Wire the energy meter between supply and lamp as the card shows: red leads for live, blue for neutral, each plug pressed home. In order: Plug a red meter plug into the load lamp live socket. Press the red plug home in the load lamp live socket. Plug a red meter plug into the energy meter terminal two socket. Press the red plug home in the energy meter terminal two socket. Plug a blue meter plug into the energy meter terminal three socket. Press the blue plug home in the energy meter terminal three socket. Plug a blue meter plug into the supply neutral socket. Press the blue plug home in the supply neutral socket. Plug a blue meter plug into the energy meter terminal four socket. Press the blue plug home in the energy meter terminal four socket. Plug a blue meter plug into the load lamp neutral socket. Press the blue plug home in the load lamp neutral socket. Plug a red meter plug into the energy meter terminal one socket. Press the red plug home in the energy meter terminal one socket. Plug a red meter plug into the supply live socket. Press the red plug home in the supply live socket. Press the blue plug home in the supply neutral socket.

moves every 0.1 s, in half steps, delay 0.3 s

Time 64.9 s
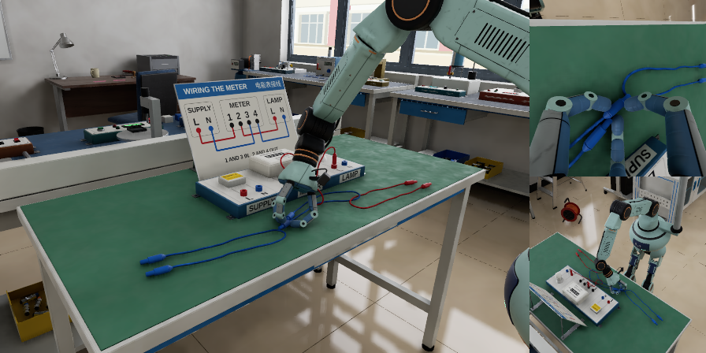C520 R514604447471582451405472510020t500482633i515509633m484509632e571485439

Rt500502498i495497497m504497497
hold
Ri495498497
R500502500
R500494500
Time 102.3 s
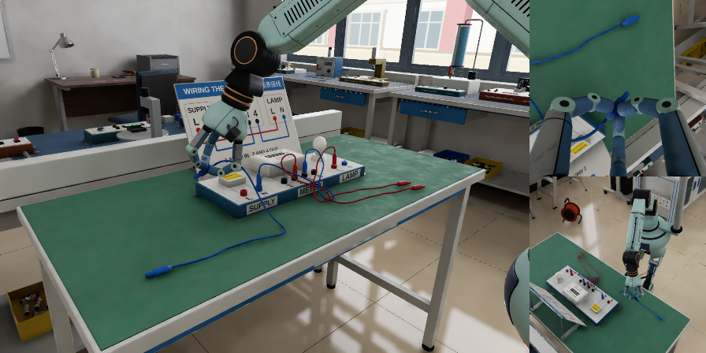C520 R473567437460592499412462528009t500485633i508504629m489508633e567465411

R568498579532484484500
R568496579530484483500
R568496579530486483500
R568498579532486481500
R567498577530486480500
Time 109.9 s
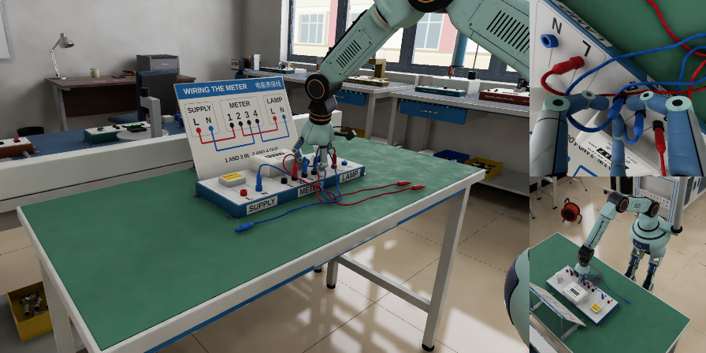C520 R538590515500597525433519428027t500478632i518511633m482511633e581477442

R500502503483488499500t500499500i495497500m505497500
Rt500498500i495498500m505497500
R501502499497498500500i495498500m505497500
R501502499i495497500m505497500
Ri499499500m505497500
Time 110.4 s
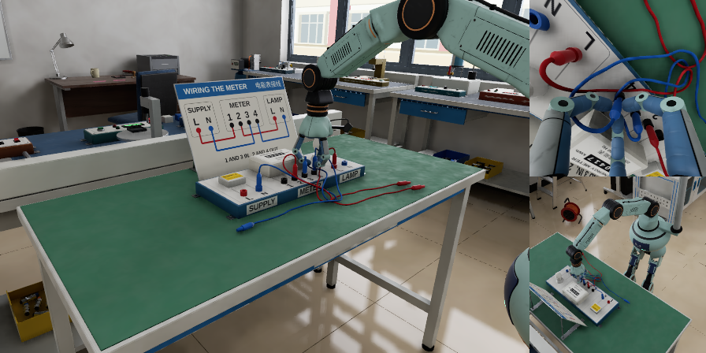C520 R538590515500600501446501416015t500482633i513507633m487507633e581488450

Ri500500499m505497499
Rt500503499i496498497m503499497
Rt500506497i493496495m505497495
Rt500507497i491495494m507497494
Rt500504498i495497496m504498496
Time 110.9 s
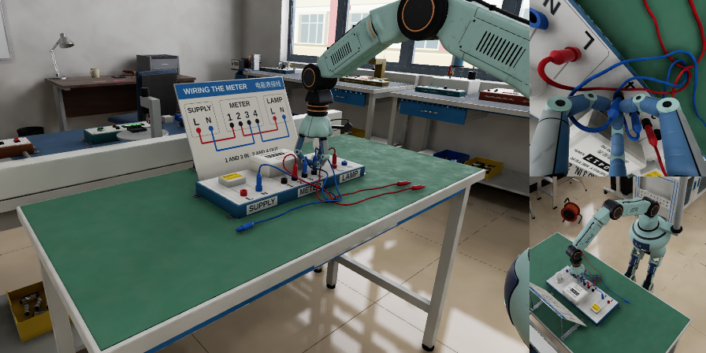C520 R538590515500600500447500415011t500481633i511506633m492504634e581489450

Rt500501499i501500498m497502498
Rt500498500i506503499m492505500
Ri507503500m492505501
Rt500498501i506503501m492505502
Ri503501501
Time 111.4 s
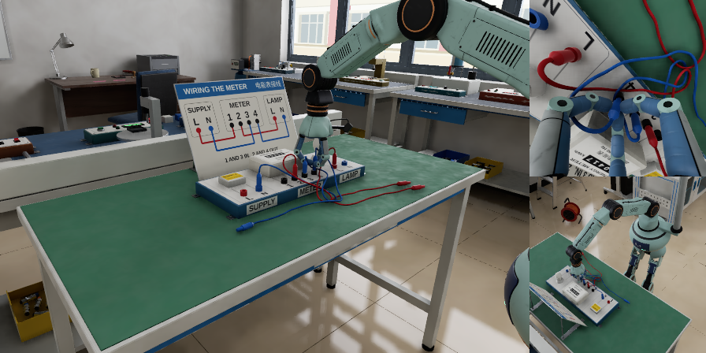C520 R538590515500600500447500415011t500483632i511507632m491505631e581489451

Rt500499500i501500500m496503500
Rt500499500
R500500503m499502500
R503500506t500505500i496498500m503500501
Rt500505500m504499500
Rt500504500i495498500m504498500
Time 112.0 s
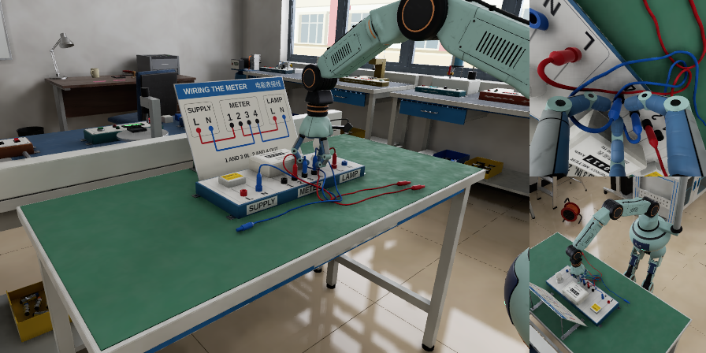C520 R538590515500600500447500415024t500481632i517509633m481510632e581489451

Rt500504500i495498500m504497500
Rt500499500i495498500m504497500
Rt500498500i500500499m504497500
R499502501i501500499m504498500
Rm504498500
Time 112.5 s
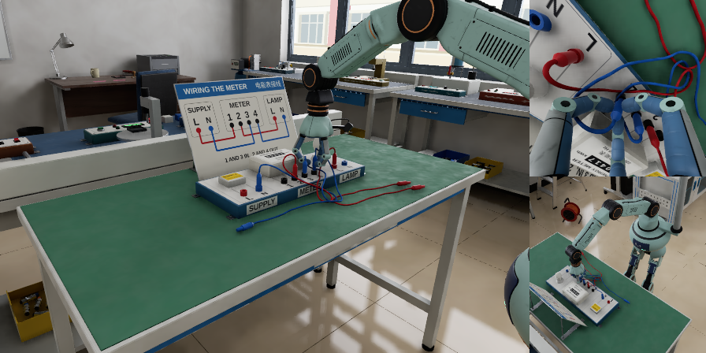C520 R538590516500600500447500415014t500486633i512507633m485509633e582489451

Rm505498500
Rt500501499i498499499m501499499
Rt500504498i495497497m503498497
Rt500506497i492496495m506497495
Rt500505498
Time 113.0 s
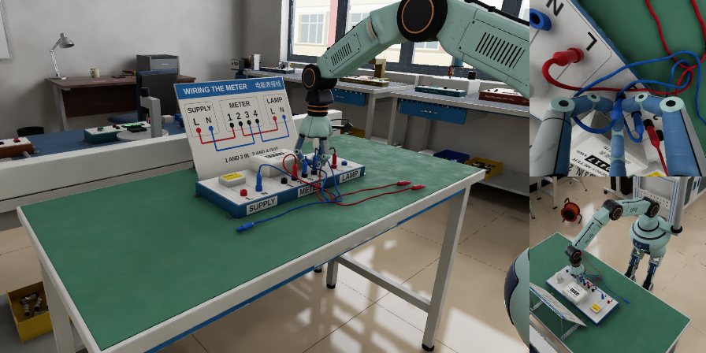C520 R538590516500600500447500415012t500484633i513507633m490506633e582490451

Rt500503499i494497497m505497497
R500500500501500499500
R500500497511500498500
R499502496521500497500t500503498
R499502493524500494500
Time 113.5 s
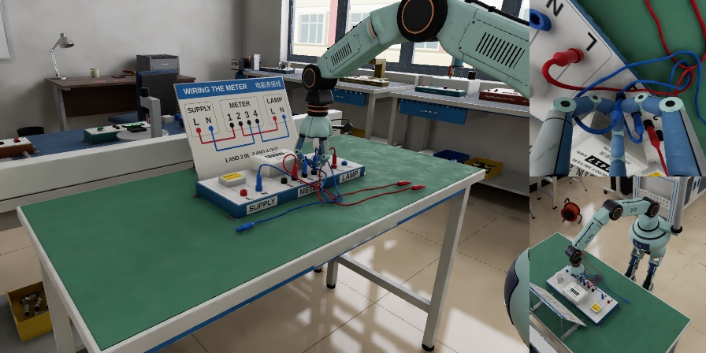C520 R538590516500600500447500415010t500486632i512507632m491505632e582490451

R499502493523500495500
R499502496514500498500
Rt500505498i493496496m506497496
R500502500501500499500t500504498i494497497m505498497
Ri494496496m506497496
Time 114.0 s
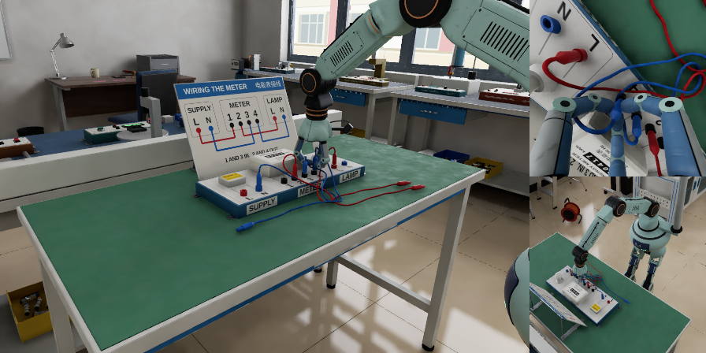C520 R538590515504599517447516417010t500486632i512507632m490505632e580482446

Rt500505497i493496495
Ri492495495m507496495
hold
hold
R500498500
R499494501
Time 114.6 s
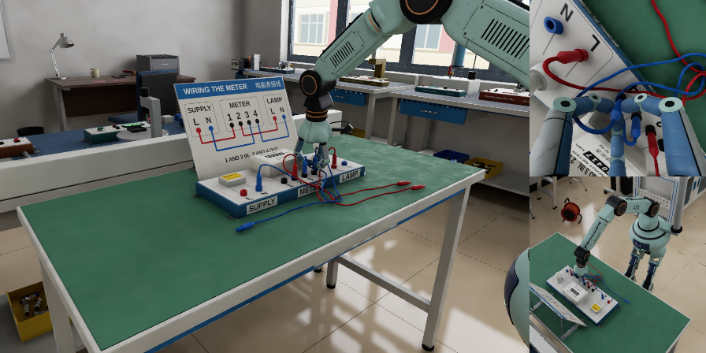C520 R538590515505598519447519417009t500486632i512507632m490505632e580482445

R499490501i493496495m506497496
R500490500t500504498i494496496
R505494506i493496496m507497496
R509500513i494496496m506498496
R509500516m506498497
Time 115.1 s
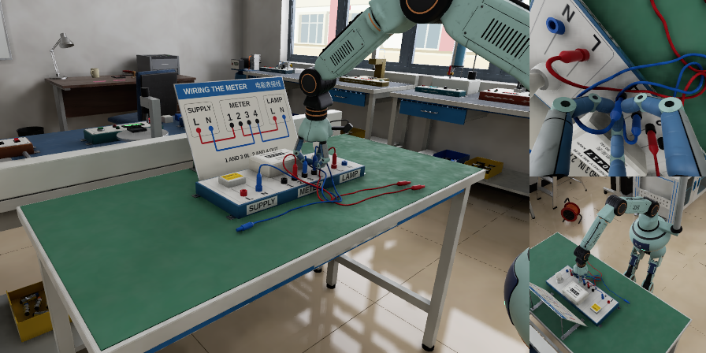C520 R538589515505598519447519417009t500486632i512507633m490505632e580481445

R511502517
R512504516
R509502513
R501498501
R495496491
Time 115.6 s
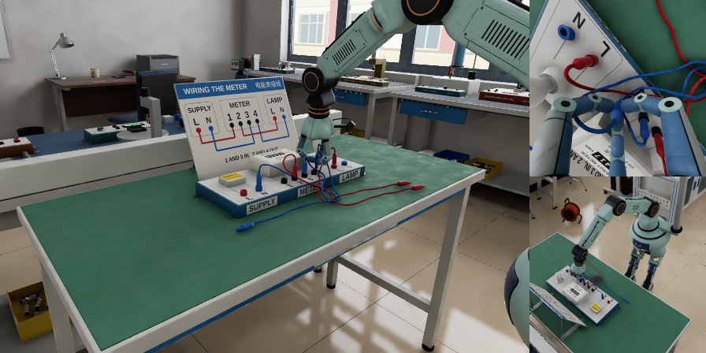C520 R540589518505598519447519417009t500486632i512507633m491505632e581482446

R489496485
R486498483
R488500484
R491500487
R495502491
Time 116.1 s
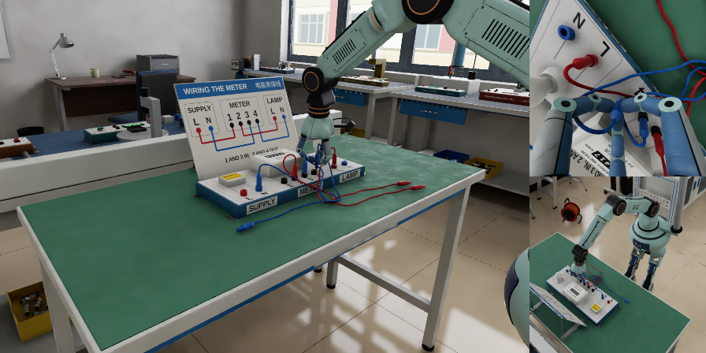C520 R540588517505598519447519417009t500486632i512507633m491505633e581482446

hold
R499504499
R500508500
R500510500
R500510500
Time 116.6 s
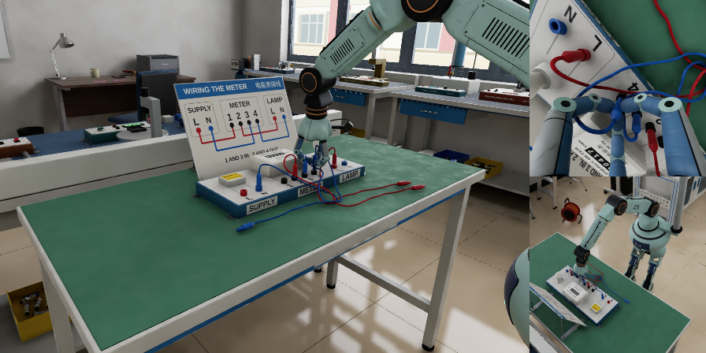C520 R538589515505598519447519417009t500486632i512507633m491505633e580481444

Rt500505497i493496495m506497495
Ri492495495m507496495
hold
hold
hold
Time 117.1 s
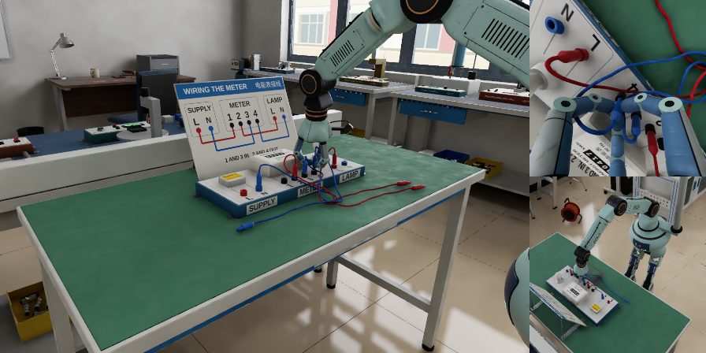C520 R538590515505598519447519417009t500487632i512507632m491505632e580482445

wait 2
R501506501494500503500t500510494i486492490m513493490
R500506503491500505500t500516489i479488482m520489482
R500510503493500504500t500518487i476486478m523487478
R500514503
R500518503i476486477
R500522503
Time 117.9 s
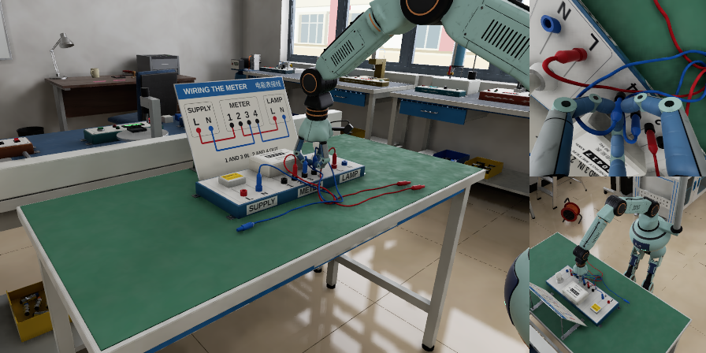C520 R538590514503599516447515417008t500488631i512507632m491505632e580482446

R501526504
R501528504
hold
hold
R500514503
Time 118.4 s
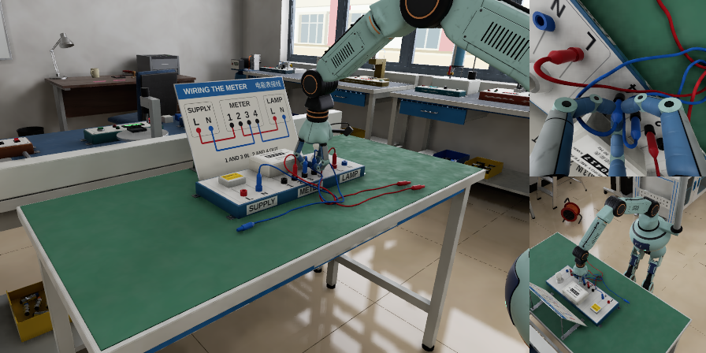C520 R538592514502599515447513416008t500488631i511507632m490504632e580484447

R500506503
R500502503
R500498503
hold
hold
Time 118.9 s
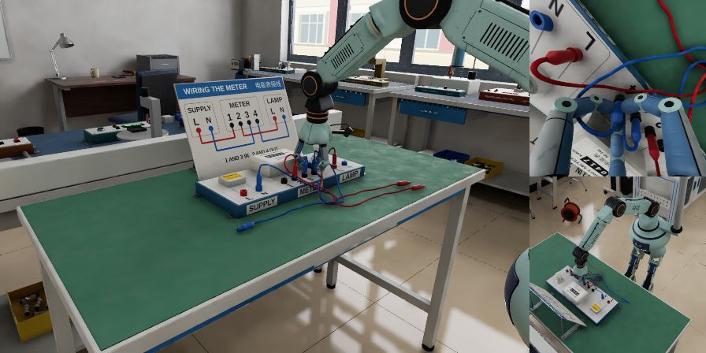C520 R538592514502599514447513416008t500488631i511507632m490504632e580484447

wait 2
Rt500515489i478487480m521489480
Rt500507495i488492490m511494490
Rt500496500i500499498m498502498
Rt500493501i505502500m493505500
Rt500493501i506503500m492506501
Rt500494502i506503501m493505502
Rt500496501i502501501m495504501
hold
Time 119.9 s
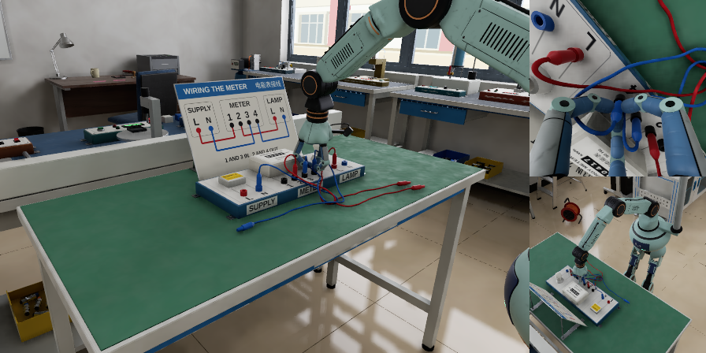C520 R538592515502599514447513416013t500485632i513508632m488506631e580484447

Rm499501500
hold
R500488500m501500499
R501468499t500501500m502499499
R501446499499502501500
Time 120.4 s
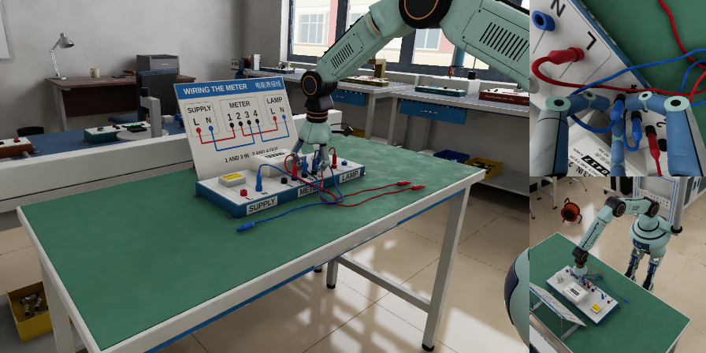C520 R538592515502599514447513416026t500479633i517510633m481511633e580484447

R499432499497508503500m502499500
R491422487493516507500m502499500
R481418468488526514500
R469430447482534516500t500501500
R457456425480538516500
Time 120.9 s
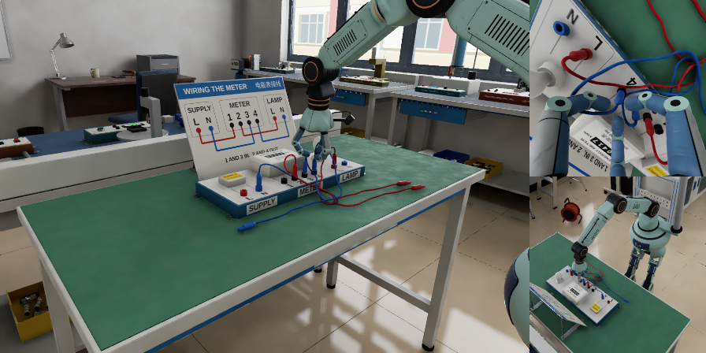C520 R538581514502599514444512418024t500480633i517510633m482510632e582478444

R451484415477540516500
R448500412475542515500
R448508412474542513500
R449512413471540513500
R449512413470542512500
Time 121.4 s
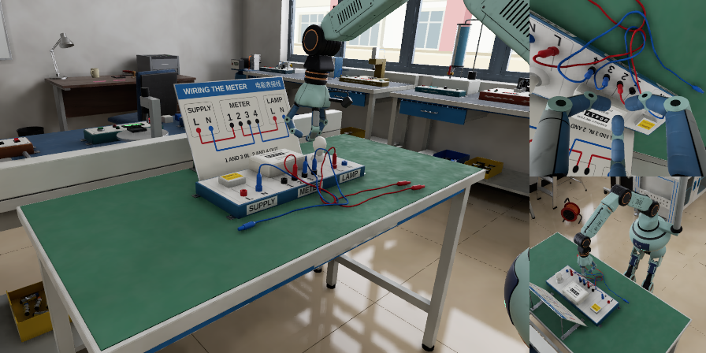C520 R528567498490599500421492439022t500481633i517510633m484510632e584468437

R449512413470542509500
R449516413470540509500
R449522413469538507500
R451536418467538506500
R453554426466536504500
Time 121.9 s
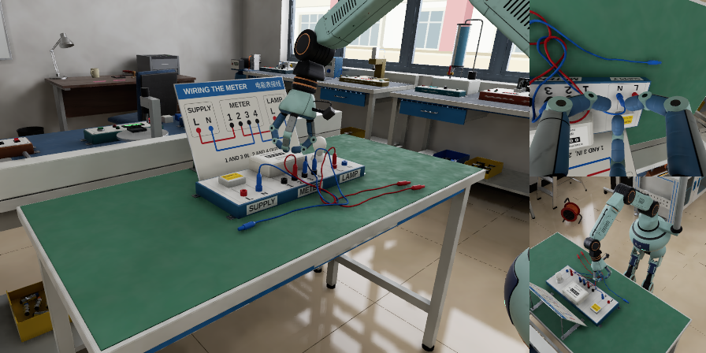C520 R514569474476595483406472479022t500481633i517510633m484510632e581465431

R460572442467534503500
R472582461472530502500
R481578477477522502500
R489560488484514501500
R495538494493508501500
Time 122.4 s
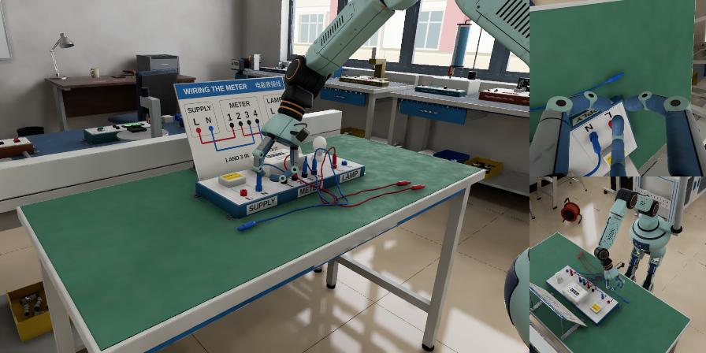C520 R500580453463587466407468521022t500481633i517510633m484510632e575471430

hold
hold
R500502500500500500500
R500502500
hold
